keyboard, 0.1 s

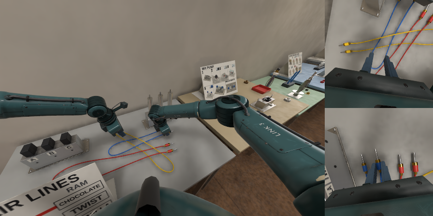R 27 536 420, 28 94 19, 41 6 -91, 13. L -207 440 351, 12 96 24, 58 13 -81, 30. Base. Camera 577, 0 63 78, 100 0 0

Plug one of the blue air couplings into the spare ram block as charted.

R> d6 r5 s12 i2 e2 j2 x13 L> d10 f2 w5 e1
